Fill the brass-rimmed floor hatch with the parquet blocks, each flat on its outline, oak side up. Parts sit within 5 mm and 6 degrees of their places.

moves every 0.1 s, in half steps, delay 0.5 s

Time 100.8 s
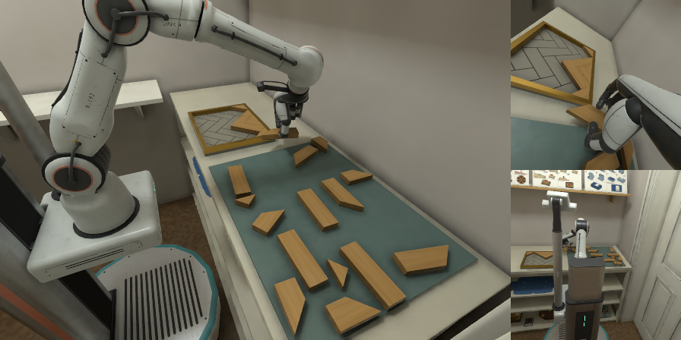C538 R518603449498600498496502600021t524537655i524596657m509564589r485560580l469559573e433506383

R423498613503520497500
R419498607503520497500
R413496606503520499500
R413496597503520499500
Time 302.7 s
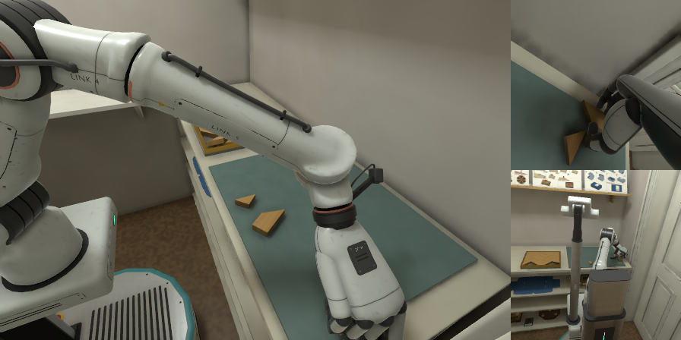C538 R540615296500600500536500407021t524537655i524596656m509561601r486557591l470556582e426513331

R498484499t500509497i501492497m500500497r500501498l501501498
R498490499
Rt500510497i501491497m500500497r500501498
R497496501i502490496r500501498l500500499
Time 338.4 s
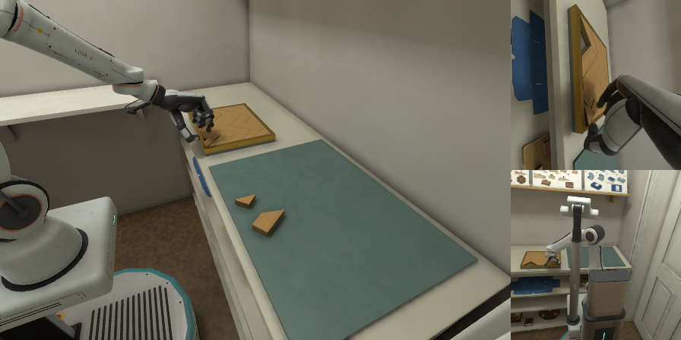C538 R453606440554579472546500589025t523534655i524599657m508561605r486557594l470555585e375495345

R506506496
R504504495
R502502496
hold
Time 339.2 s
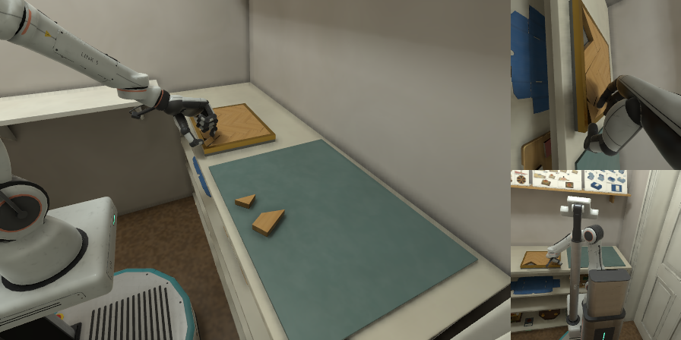C538 R455609439554579472546500589025t523534655i524599657m508561605r486557594l470555585e377495347

Rt500499499i500499499
Rt500503498i500495498m501500499r500500498l501501498
Rt500508496i501491496m501500496r500500496l501501496
Rt501511496i502490496m500500495r500500496
R501496498m500500495r500500496l501501496
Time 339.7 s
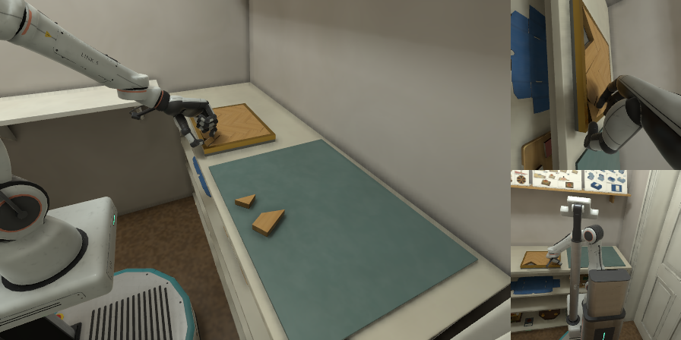C538 R455609439554579472546500589020t524538656i524597657m508561605r486557594l470555585e377495347

R501492498t501512496i502489496m500500495r500500496l501501496
R501486498m500500496r499500496
R499480497m500500496r499501496l500501497
R499478497m500500496r500501496l500500497
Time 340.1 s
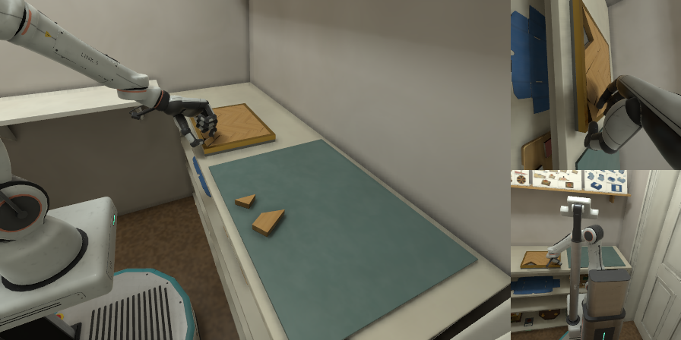C538 R455609439554579472546499589020t524537655i524596656m509561602r486557591l470556582e377495347

R499478497m500500496r500501496l500501497
R501480498m500501496r500501497l500501497
R501484498
Ri501490497m500502498r499502498l500501498
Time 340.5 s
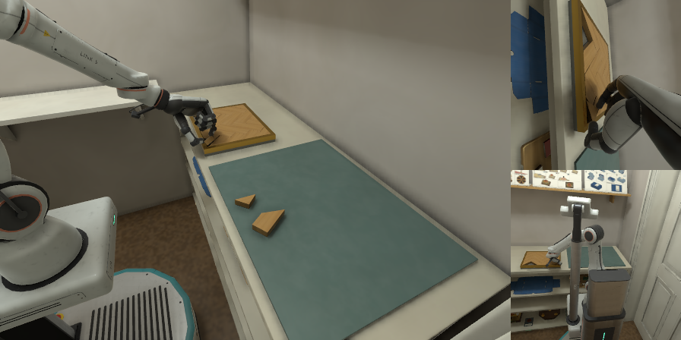C538 R455607439554579472546500589020t524538655i524596656m509561596r486557586l470557578e376495345

hold
hold
R501498498502498505500i502489496m500501499r500502499
R501498498502498510500
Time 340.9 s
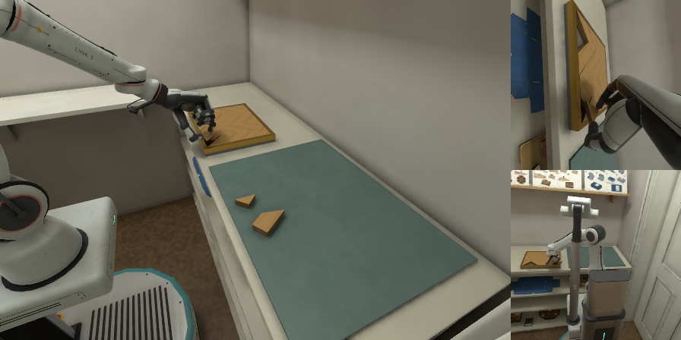C538 R455603439554579472546499589020t524538655i524596656m509562591r486558581l469558574e375494343

R503498497505496513500
R503500497507496518500
R504498495509496524500
R505498498511494524500
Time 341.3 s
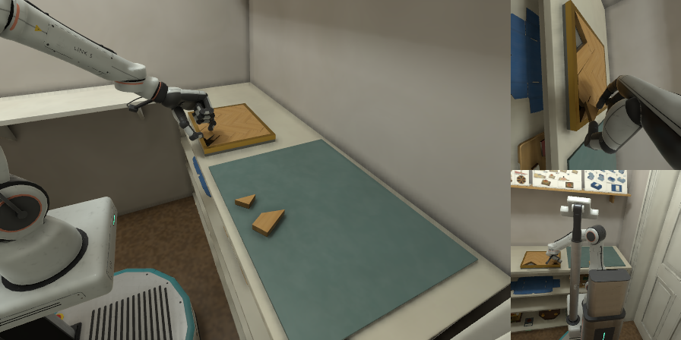C538 R455603439554580472546500589020t524538655i524596657m509564590r486560580l469559573e375494343

R505498498512494523500
R505498498510494522500
R505498498511496520500
R505500498511496520500
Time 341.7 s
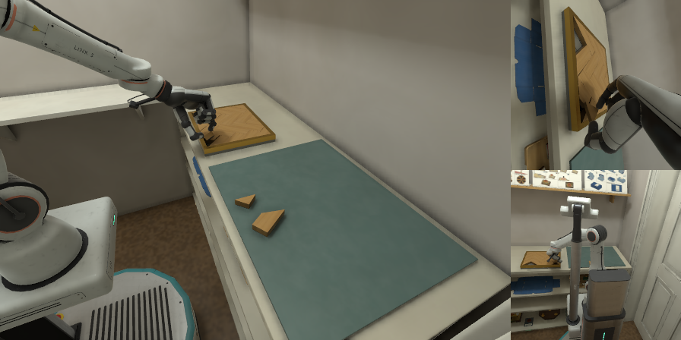C538 R455603439543588478543502590021t524538655i524596657m509564589r486561579l469559572e375494341

R503500497509496519500
R505500498511494520500
R503502497512494523500
R503502497512494523500
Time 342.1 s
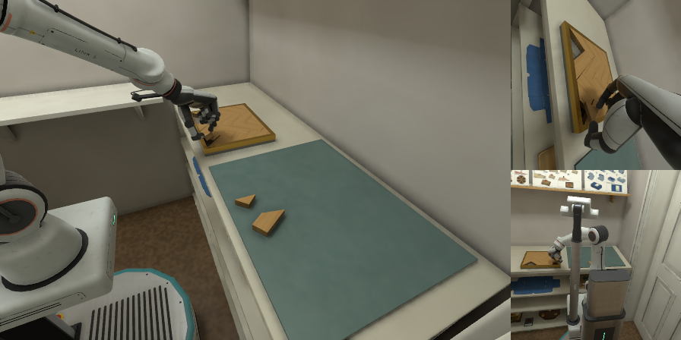C538 R455604439530594485539502592021t524538655i524596657m509564589r486561579l469559572e375494340

R504502500513494521500
R504506500511496520500
R503508497509496515500
R501504498507498509500
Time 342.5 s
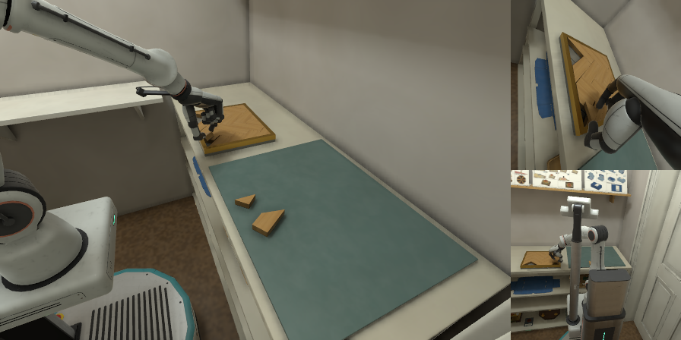C538 R456604440517598493536500593021t524538655i524596657m509564589r486561579l469559572e378494341

R501502498
R499500497501500503500
R499498497
hold
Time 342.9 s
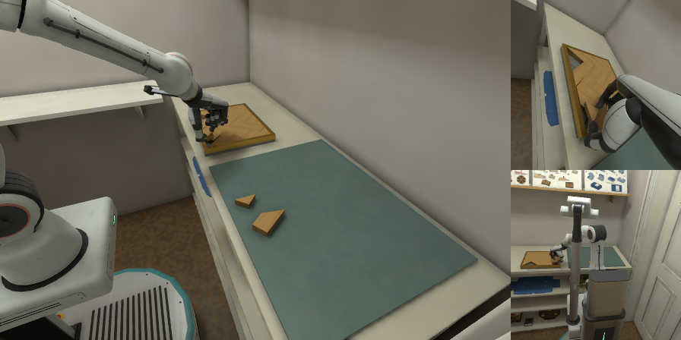C538 R456606440502600501532498595021t524538655i524596657m509564589r486561579l469559572e382495343

hold
R499500497502500501500
R502500496506498511500
R503500493510496522500
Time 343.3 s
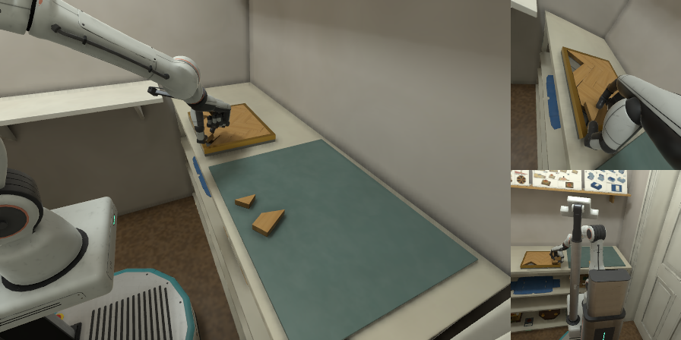C538 R456607440499600503531497595021t524538655i524596657m509564589r486561579l469559572e383495344

R505500493512496527500
R504502495511498524500
R503506497507500514500
R502510496
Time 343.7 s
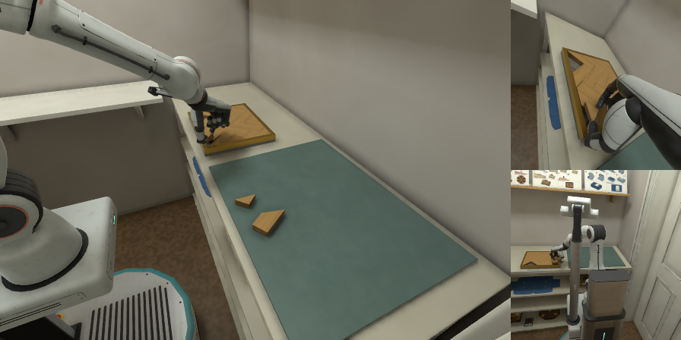C538 R456607440496600505531496595021t524538655i524596657m509564589r486561579l469559572e384495344

R499514497
R499516497
R499516497
R499514497
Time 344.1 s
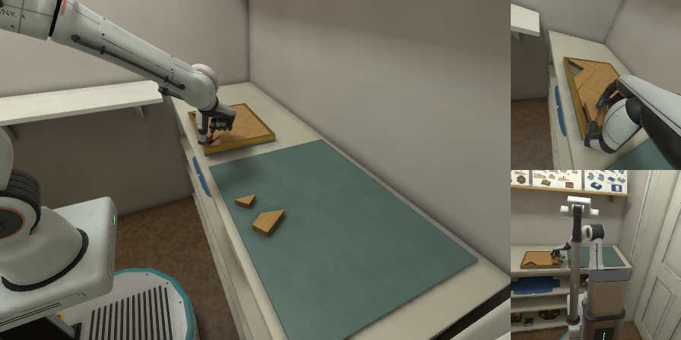C538 R456607440480597512530494595021t524538655i524596657m509564589r486561579l469559572e390497347

R498510499
hold
R499500497
hold
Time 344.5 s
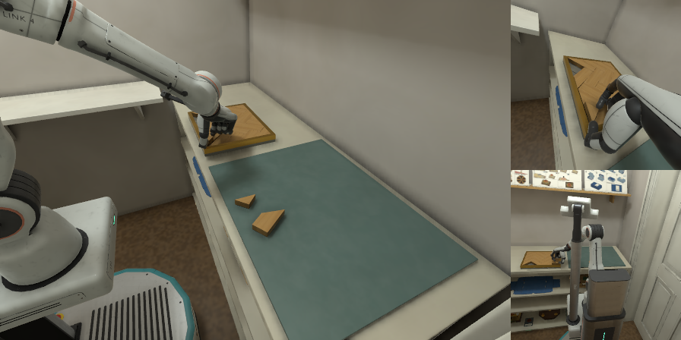C538 R456611440480597512530494595021t524538655i524596657m509564589r486561579l469559572e391497348

hold
hold
Rt500505499i501494498
Rt500499500i500499500
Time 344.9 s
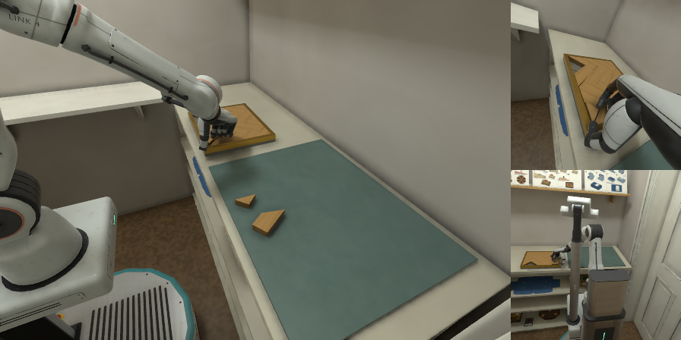C538 R456613440480597512530494595021t524538655i524596657m509564589r486561579l469559572e392497348

Ri500501500
Rt500498500i500502500
Rt500497500i500504500m500500501r500500501l500500501
Rt499496500i499504500m500498507r500498506l501498505
Rm500497510r500498505l500498504
Rm500498511r500497509l501497507
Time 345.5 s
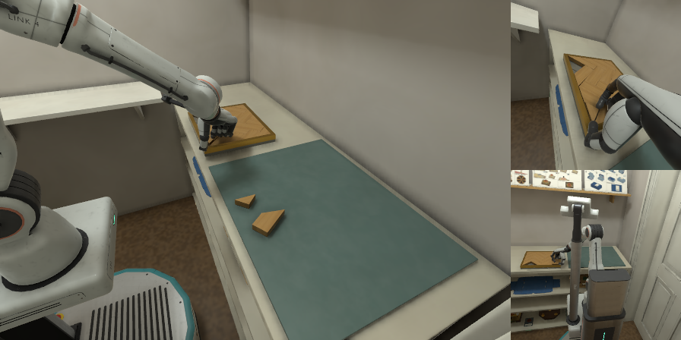C538 R456613440480597512530494595021t524538655i524596657m509564589r486561579l469559572e392497348

Rt500499500m500500508l500500505
Rm500500506r500499507
R501494498r500500503l501500502
R501488498m500500502r500500503l501500502
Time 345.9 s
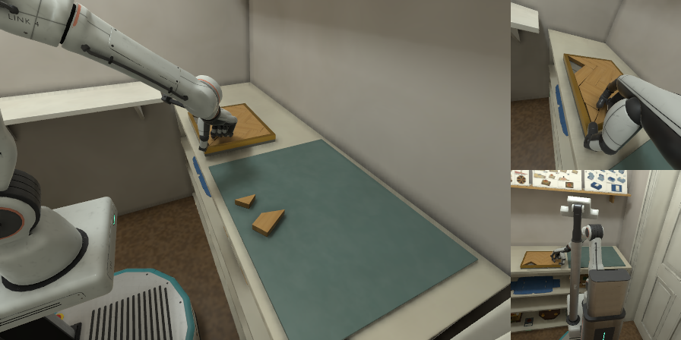C538 R456613440480597512530494595026t524534655i524600657m509563593r486559583l469558575e392497348

R506482492500504500500
R519480482497514501500l500499502
R538480462493526501500i500499500
R559480443489540500500
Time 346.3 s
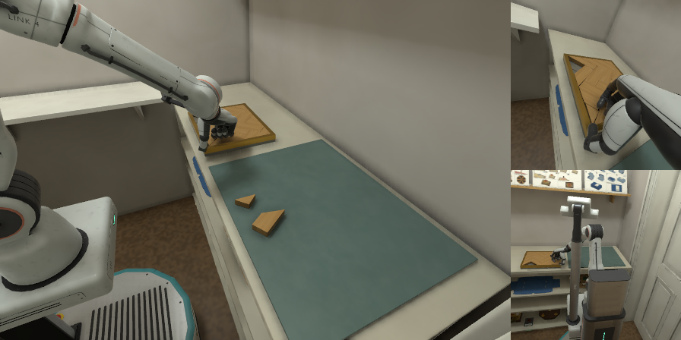C538 R456613440480597512530494595027t524533655i523601657m509562604r486557592l469557581e392497348

R570484428487550499500
R574490419486556498500l501500501
R571496415486558498500
R564498416486554498500
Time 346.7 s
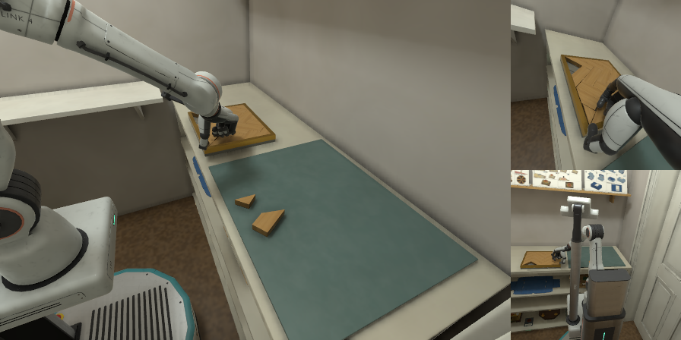C538 R459609437480597512537496593027t524533655i523601657m509562605r486557594l469556584e390496346

R559500419486550496500
R554498419486548496500
R549498416486550496500
R547498411487550494500
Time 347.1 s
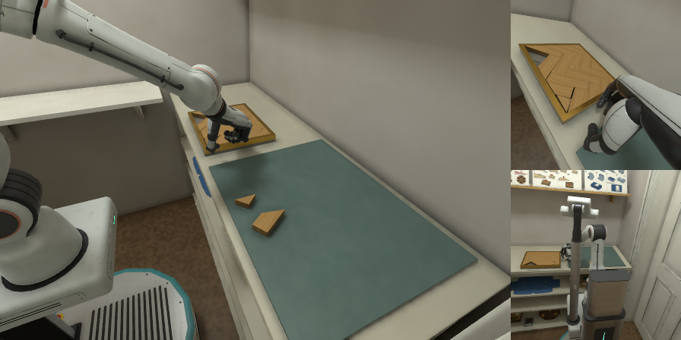C538 R474607421484598511569503572027t524533655i523600657m509562605r486557594l470556584e385495341

R544500408487552494500
R544498403487554494500
R542498396487556494500
R540498382487564494500
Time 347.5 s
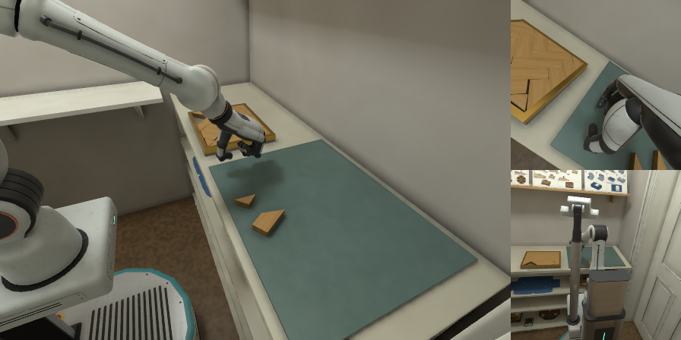C538 R487607404488599509591508540027t524533655i523600657m509562605r486557594l470556585e383495339

R533498382487564494500
R528498390490558493500
R519502406490548493500
R510508430491536496500
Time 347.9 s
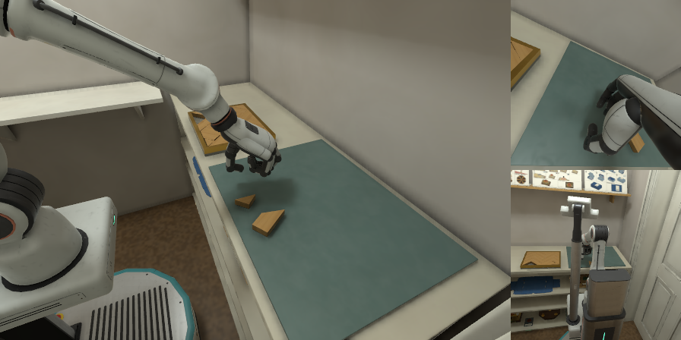C538 R497607383493600506600507501027t524533655i523600657m509562605r486557594l470556585e383495338

R505512459493522497500
R501512483496510498500
R498512495
R498508499
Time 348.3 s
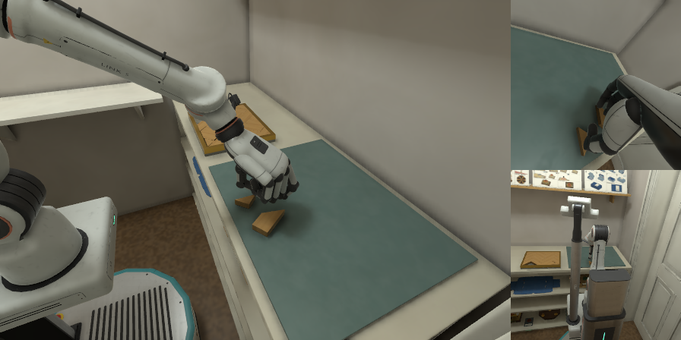C538 R504606359498600503590503457027t524533655i523600657m509562605r486557594l470556585e385495338

R498504499
hold
R498500499
hold
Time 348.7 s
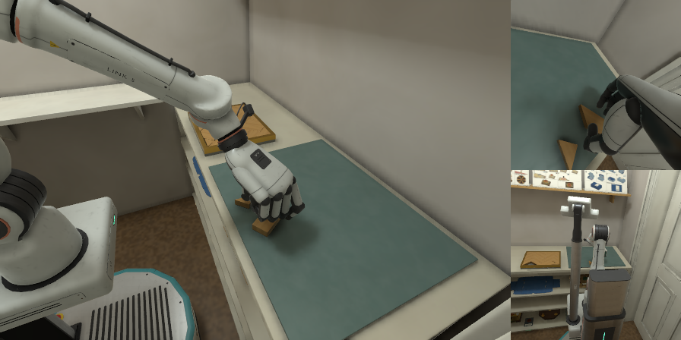C538 R506609351500600501583500444027t524533655i523600657m509562605r486557594l470556585e387495338

hold
R499504497
R499510497
R499516497498500499500
R499518497
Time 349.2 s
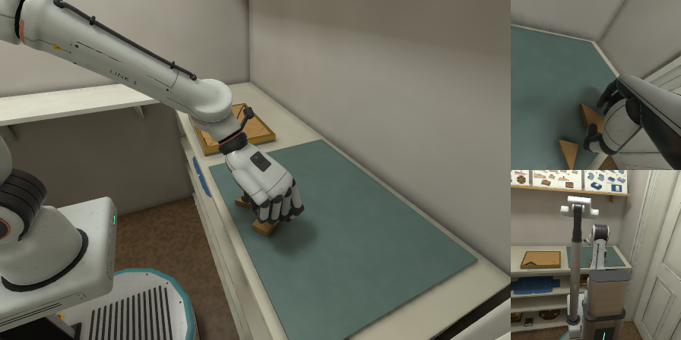C538 R505610351500600500583500445027t524533655i523600657m509562605r486557594l470556585e388495339

R498516499
R499510497
R498506499
R498502499
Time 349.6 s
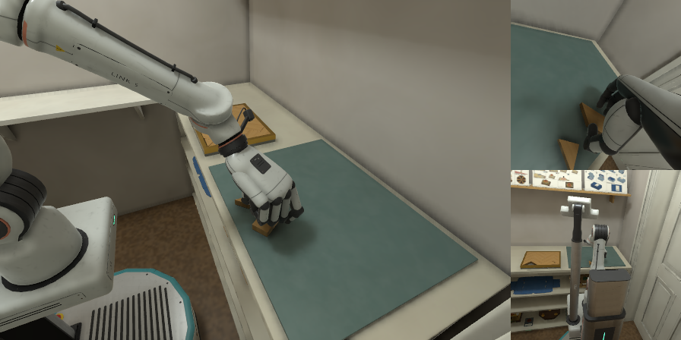C538 R505612351500600500583500445027t524533655i523600657m509562605r486557594l470556585e389496339

hold
hold
Rt501507500i501494500
hold
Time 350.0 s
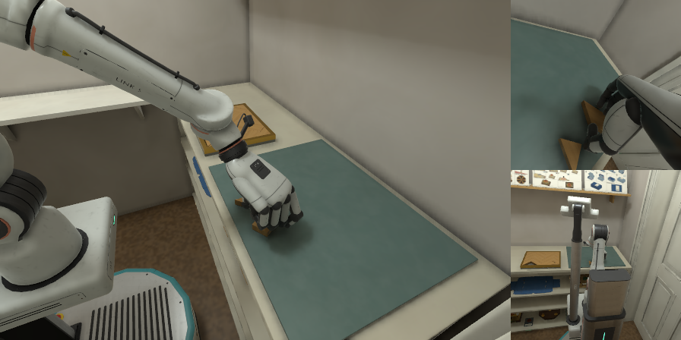C538 R505615351500600500583499445027t524533655i523600657m509562605r486557594l470556585e390496339

Ri501494500
Rt499501499i500497499
Rt500506497i501493496m500500497r500500497l500500497
Rt501511495i502488494m500499495r500500496l501500496
R498498499t501512496i502489495r500500496
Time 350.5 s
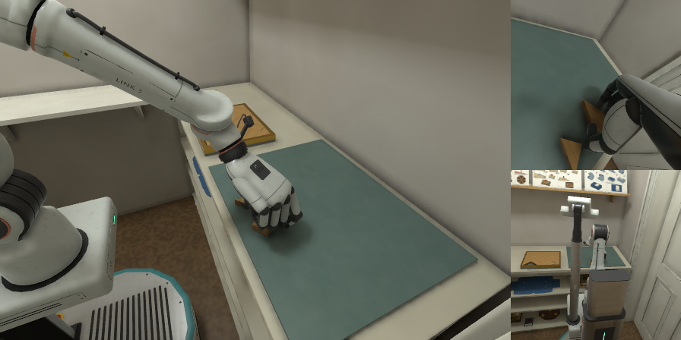C538 R505615351501600500583499445021t524537655i524596657m509562605r486557594l470556585e390496339

R498492499t501514495i502487495m500500495r500500496l501501496
R500482500m500500495r500500496
R500472500t501515495i502486495r500500496l501501497
R498472499m500500496r500501496l500501497
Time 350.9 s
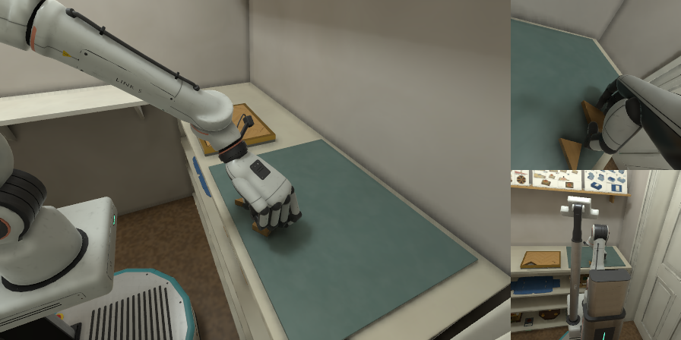C538 R505615351501600500583499445021t524536655i524595656m509562602r486557591l470556582e390496339

R498474499m500500496r499501496l500501497
R501480498
R501486498m500501496r499501497l500501497
hold
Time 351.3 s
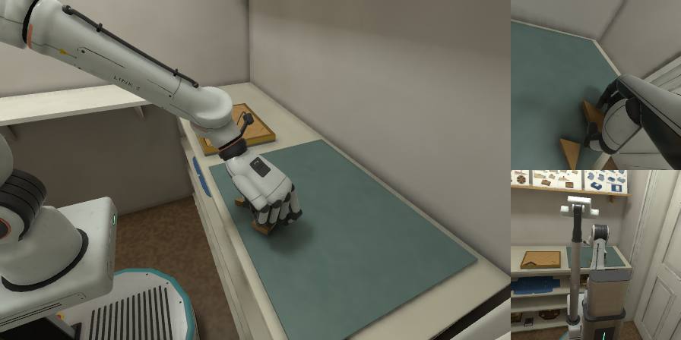C538 R505612351501600500583499445021t524536655i524595656m509561596r486557587l470557578e389496339

hold
R498498499m500502499r500502498l500501499
hold
hold
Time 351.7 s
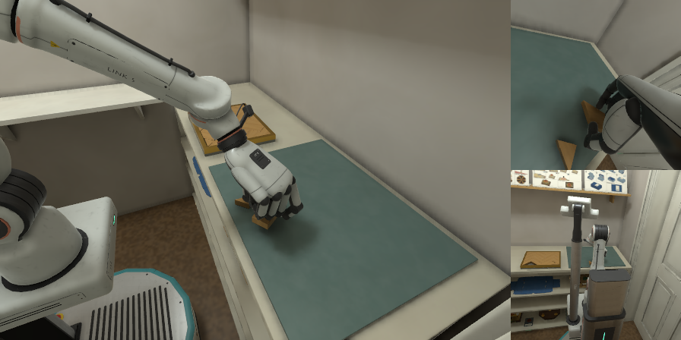C538 R505608351501600500583499445021t524536655i524595657m509562592r486558583l469558575e387495338

Rr500502499
R499498502
R500490515500496500500
R503482534500488500500
R505478559500480500500
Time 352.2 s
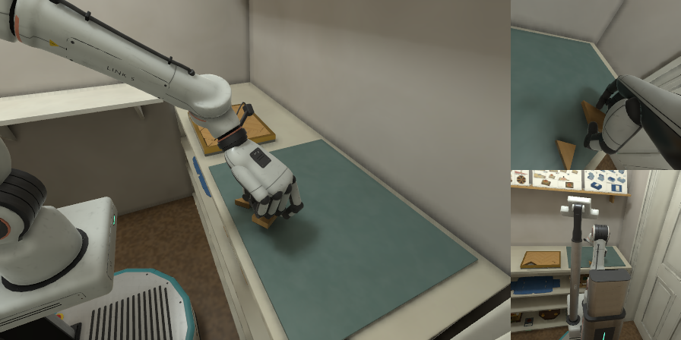C538 R505607351501600500583499445022t524536655i524595657m509564589r486560580l469560573e387495338

R505478580500474500500
R502486601502468501500
R498494612502464501500
R493498617502462501500
R489498617502462501500
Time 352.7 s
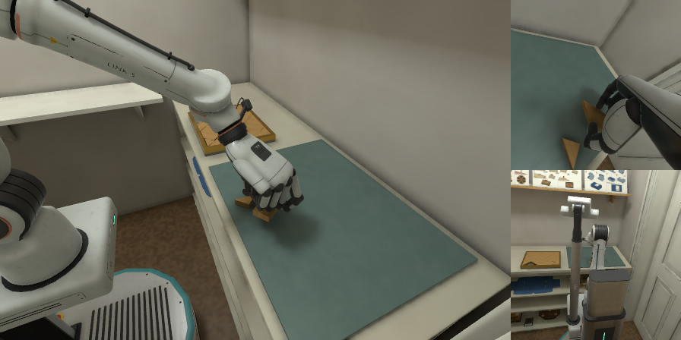C538 R506605358501600499588499452022t524536655i524595657m509564589r486561579l469560573e386495339

R480500618504462502500
R476498618504462500500
R469498617504462500500
R465498618504462500500
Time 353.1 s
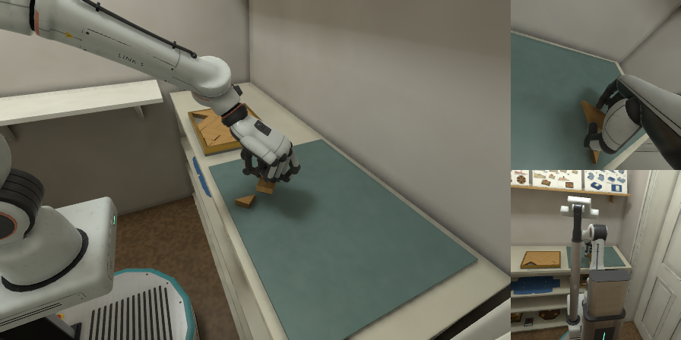C538 R506603382500600499597500476022t524536655i524595657m509564589r486561579l469560573e388496342

R458498619504462500500
R451498620504462502500
R445498618504460502500
R440498614504462500500
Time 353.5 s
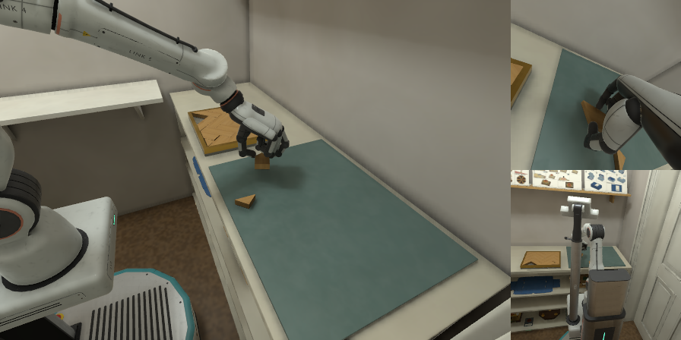C538 R501603408500600499600500504022t524536655i524595657m509564589r486561579l469560573e390497347

R432498612504462500500
R427496610504462502500
R423498608504462502500
R415498607506462502500
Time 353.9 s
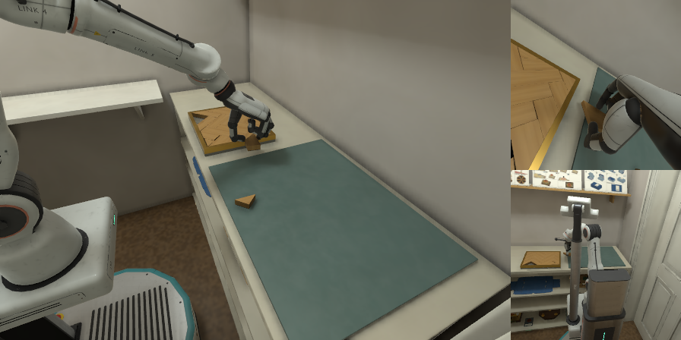C538 R490603437500600499593500536022t524536655i524595657m509564589r486561579l469560573e392498353

R408498604506462502500
R403496600504460502500
R399498594504462502500
R396496590504464502500
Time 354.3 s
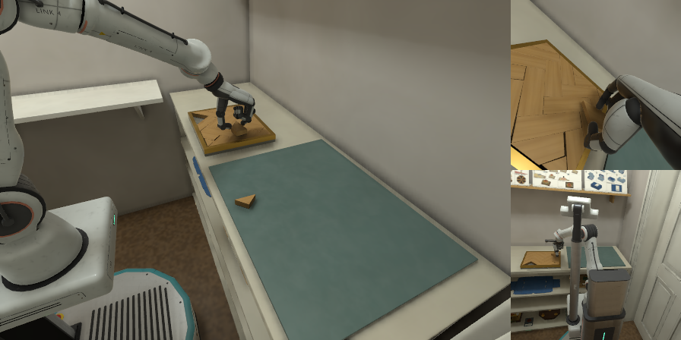C538 R474603461501600499580500560022t524536655i524595657m509564589r486561579l469560573e392500360

R401496579504466502500
R411498566506470502500
R429504548505478504500
R452508530503484503500
